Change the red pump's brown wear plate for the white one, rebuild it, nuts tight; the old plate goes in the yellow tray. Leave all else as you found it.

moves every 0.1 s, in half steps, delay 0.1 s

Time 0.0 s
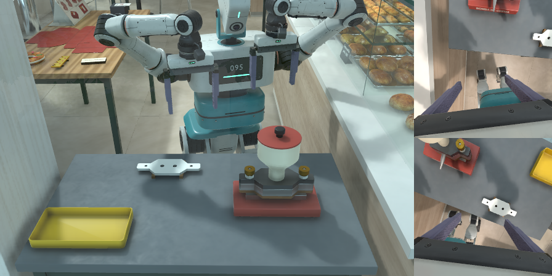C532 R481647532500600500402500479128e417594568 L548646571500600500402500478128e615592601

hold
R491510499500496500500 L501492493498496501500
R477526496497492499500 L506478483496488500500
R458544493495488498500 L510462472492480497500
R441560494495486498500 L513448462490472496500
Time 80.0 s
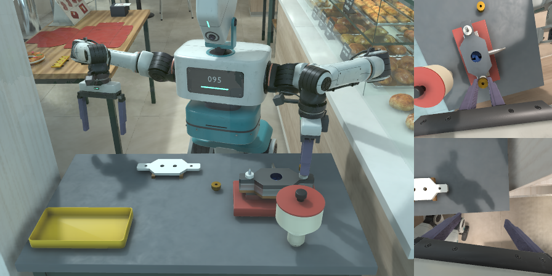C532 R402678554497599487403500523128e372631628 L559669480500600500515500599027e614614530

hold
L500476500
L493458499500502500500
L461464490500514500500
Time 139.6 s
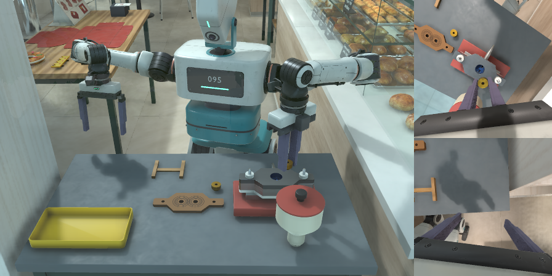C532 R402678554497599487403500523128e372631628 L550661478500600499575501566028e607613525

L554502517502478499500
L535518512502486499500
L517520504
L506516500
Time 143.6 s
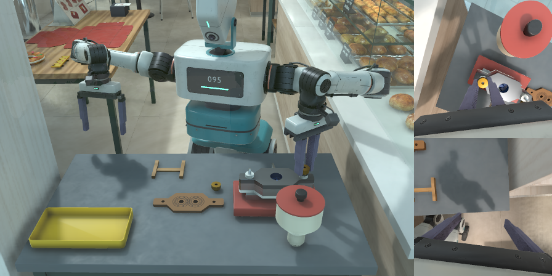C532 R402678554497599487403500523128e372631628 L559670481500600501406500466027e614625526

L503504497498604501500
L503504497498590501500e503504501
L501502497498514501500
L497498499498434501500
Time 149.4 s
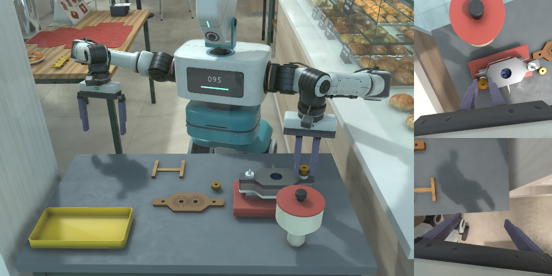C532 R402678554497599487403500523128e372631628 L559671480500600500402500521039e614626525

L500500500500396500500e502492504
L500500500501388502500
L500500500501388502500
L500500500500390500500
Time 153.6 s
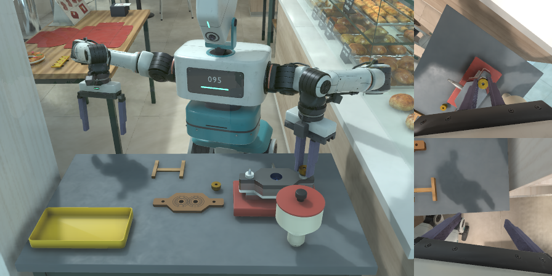C532 R402678554497599487403500523128e372631628 L559671481500600500556500417027e615622527

L498500501500610500500
L498500501500610500500e502504499
L498500501498612501500
L498500501500612500500
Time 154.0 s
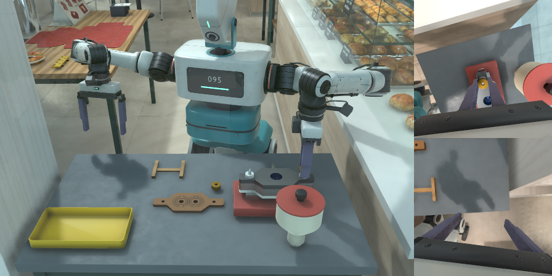C532 R402678554497599487403500523128e372631628 L559671480500600500477500403027e615623526

L498500501500612500500
L498500501500612500500e500502500
L498500501500612500500
L498500501500612500515
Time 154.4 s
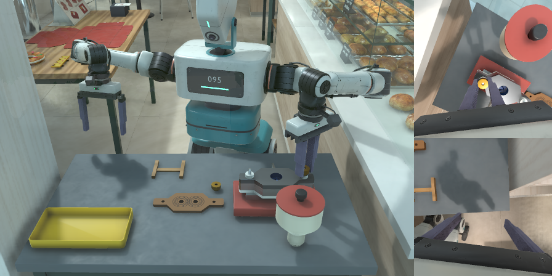C532 R402678554497599487403500523128e372631628 L559671480500600500412500452027e615625526

L498500501500612500500
L498500501500596500500e500500500
L499500503500520500500
L500500500500436500500
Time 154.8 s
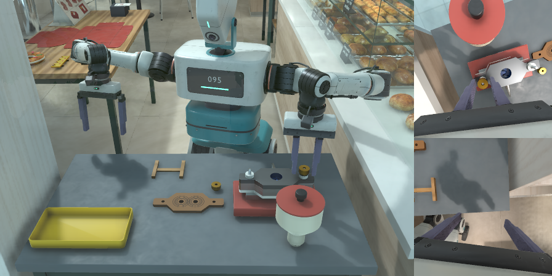C532 R402678554497599487403500523128e372631628 L559671480500600500402500521042e614626525

L500500500500396500500
L500500500500388500500
L500500500500388500500e502490506
L500500500500388500500
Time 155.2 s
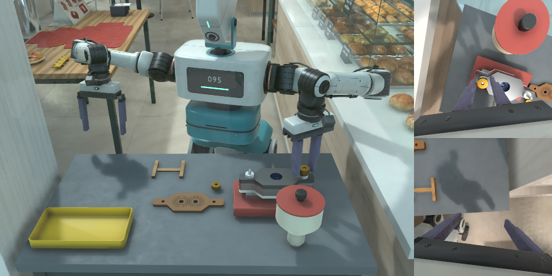C532 R402678554497599487403500523128e372631628 L559671480500600500414500448042e614625526

L500500500500388500500
L500500500501388502500
L500500500499390503500e502492506
L500500500500390500500
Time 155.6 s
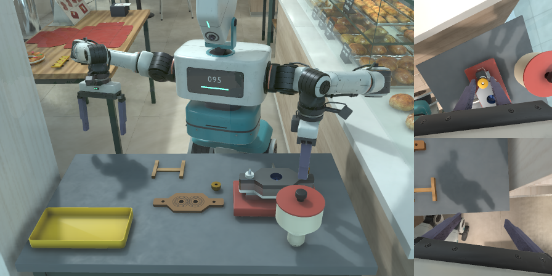C532 R402678554497599487403500523128e372631628 L559671480500600500481500402042e614624526

L500500500500388500500
L500500500500388500500
L502500499500388500500e502492504
L500500500500388500500
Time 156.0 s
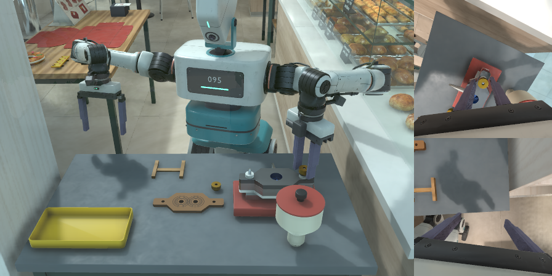C532 R402678554497599487403500523128e372631628 L559671480500600500568500427042e615622527

L500500500500390500500
L500500500500390500500e500492504
L500500500500388500500
L500500500500388500500
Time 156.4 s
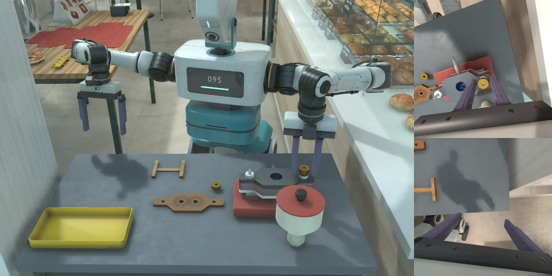C532 R402678554497599487403500523128e372631628 L559671480500600500600500491042e615621528

L500500500500388500500e500490504
L500500500500388500500
L500500500500390500500
L500500500500390500474
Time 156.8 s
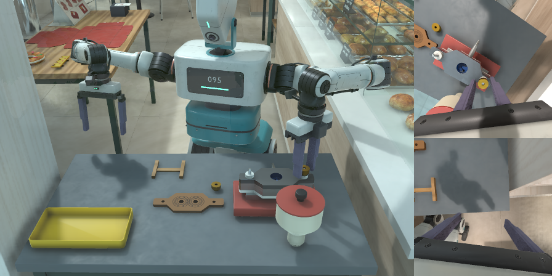C532 R402678554497599487403500523128e372631628 L559671480500600500566500575042e615619528

L500500500500388500500e500488504
L500500500500396500500
L500500500500436500500
L500500500500478500500
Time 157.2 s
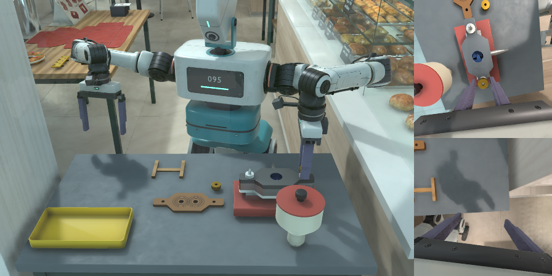C532 R402678554497599487403500523128e372631628 L559671480500600500505500600029e614617529

L500500500500496500500
hold
hold
hold
L500500500500548500500
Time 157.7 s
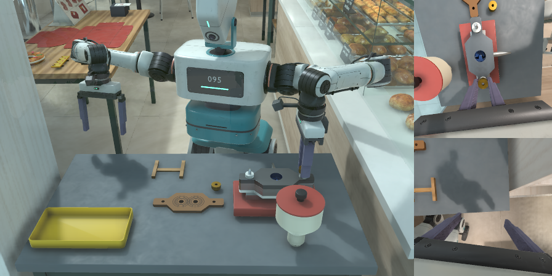C532 R402678554497599487403500523128e372631628 L559671480500600500501500600027e614617529

L500500500500594500500
L500500500500610500500e499504498
L500500500500610500500
L500500500500612500500
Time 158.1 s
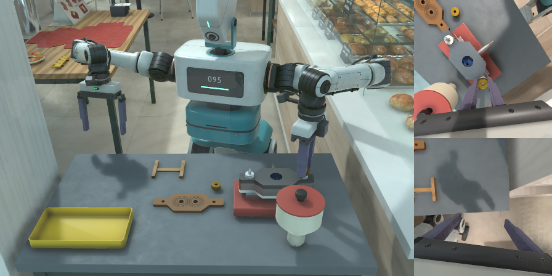C532 R402678554497599487403500523128e372631628 L559671480500600500569500572027e615619529

L500500500500612500500
L500500500500610500500e498504496
L500500500500610500500
L500500500500612500500
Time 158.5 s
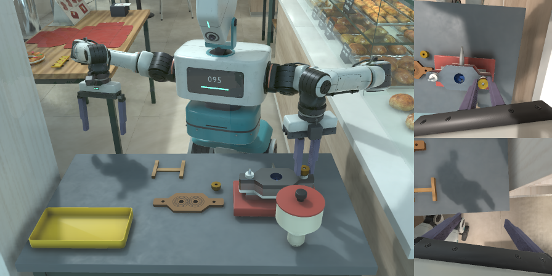C532 R402678554497599487403500523128e372631628 L559671481500600500600500508027e615620528

L500500500500612500500
L498500501500612500500e499504498
L497500499500612500500
L497500499500612500500
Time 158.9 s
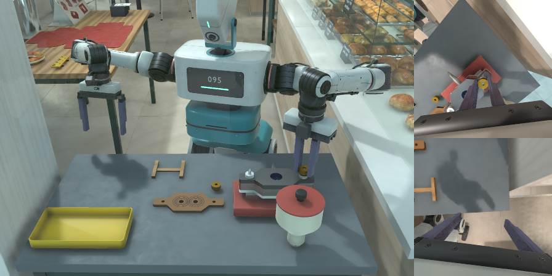C532 R402678554497599487403500523128e372631628 L559671480500600500572500431027e615622527

L498500501498612501500
L498500501498612501500e503502501
L498500501500612500500
L498500501500612500500
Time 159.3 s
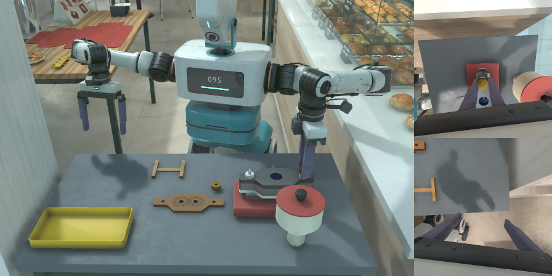C532 R402678554497599487403500523128e372631628 L559671480500600500497500400027e615623527

L498500501500612500500
L498500501500612500500
L498500501500612500500e500500500
L498500501498612501500
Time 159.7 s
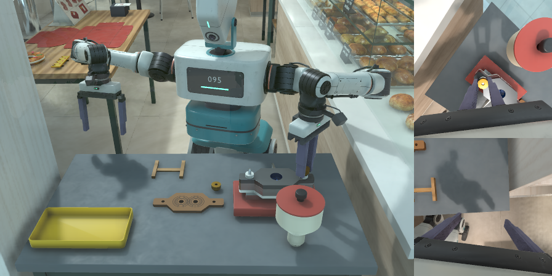C532 R402678554497599487403500523128e372631628 L559671480500600500424500435027e615625526

L498500501498612501515
L498500501500612500500
L498500501500596500500
L498500501500518500500e503500503
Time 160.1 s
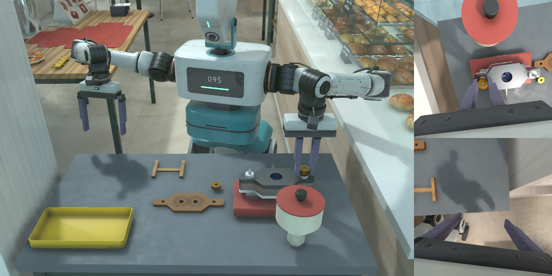C532 R402678554497599487403500523128e372631628 L559671480500600500401500512027e614626525

L498500501500436500500
L500500500500396500500
L502502499500388500500e502492506
L502500499500388500500
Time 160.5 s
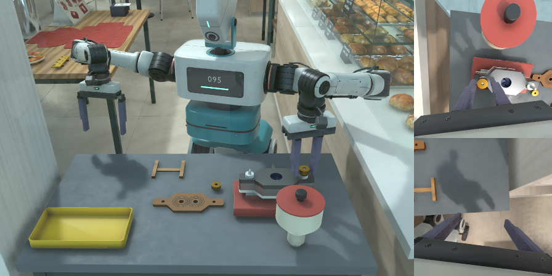C532 R402678554497599487403500523128e372631628 L559671480500600500405500468042e614626525

L500498500500388500500
L498500501500388500500
L500500500500388500500e502492504
L500500500500390500500
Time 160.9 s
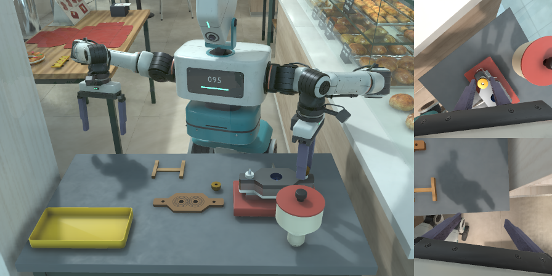C532 R402678554497599487403500523128e372631628 L559671480500600500461500408042e614624526

L500500500500390500500
L500500500500388500500e502492506
L500500500498388501500
L500500500498388501500
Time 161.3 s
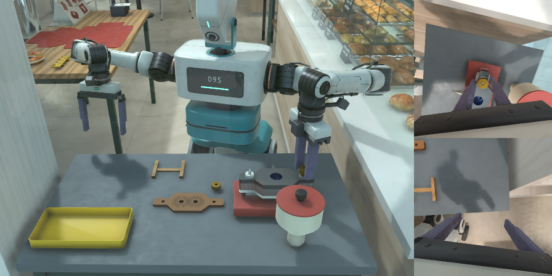C532 R402678554497599487403500523128e372631628 L559671480500600500542500409042e615623527

L500500500500388500500
L500500500500390500500e500490504
L500500500500390500500
L500500500500388500500
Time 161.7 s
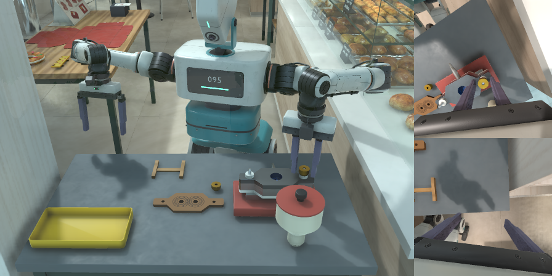C532 R402678554497599487403500523128e372631628 L559671480500600500596500470042e615621527

L500500500500388500500
L500500500500388500500e500488504
L500500500500390500500
L500500500500390500500
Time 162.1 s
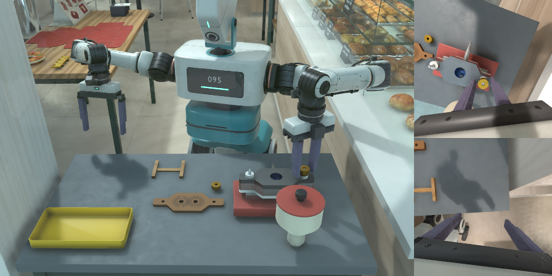C532 R402678554497599487403500523128e372631628 L559671480500600500586500551042e614620528

L500500500500388500474
L500500500500388500500e500490506
L500500500500396500500
L500500500500436500500
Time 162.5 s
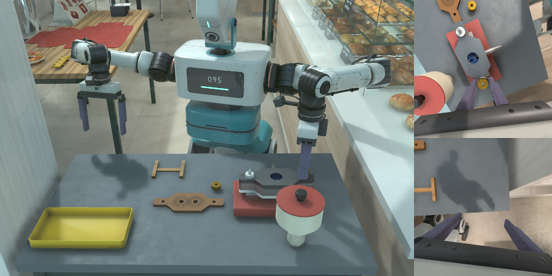C532 R402678554497599487403500523128e372631628 L559671480500600500520500598027e614618529

L500498500500476500500
hold
hold
hold
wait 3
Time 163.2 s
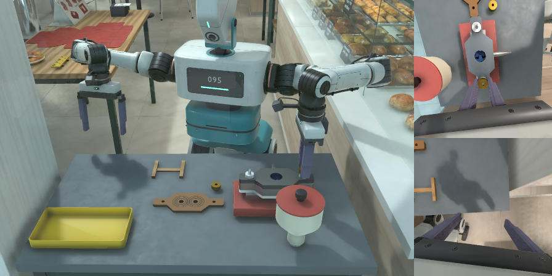C532 R402678554497599487403500523128e372631628 L559671480500600500501500600027e614617529

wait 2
L500496500500548500500
L500496500500594500500
L500498500500610500500e501504497
L500498500500610500500
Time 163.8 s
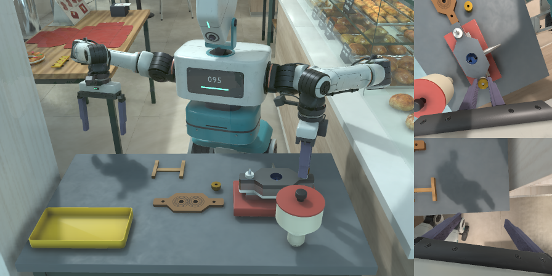C532 R402678554497599487403500523128e372631628 L559671480500600500544500590027e614619529

L500496500500612500500
L500496500500612500500
L500496500500612500500e499504498
L498496501500612500500
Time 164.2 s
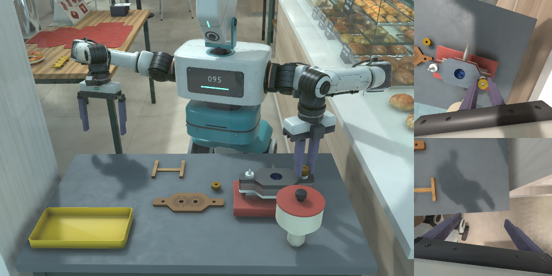C532 R402678554497599487403500523128e372631628 L559671480500600500596500528027e615620528

L498496501500610500500
L498496501500610500500
L498496501500612500500e499502498
L498496501500612500500
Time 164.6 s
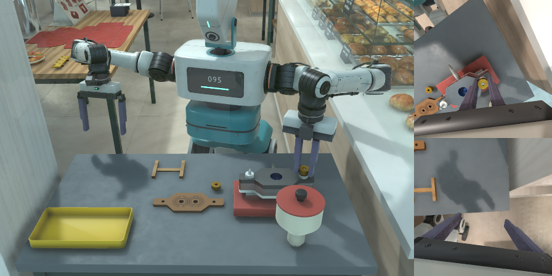C532 R402678554497599487403500523128e372631628 L559671480500600500585500448027e615622527

L498498501500612500500
L498498501500612500500
L498498501500612500500e499504498
L498498501500612500500
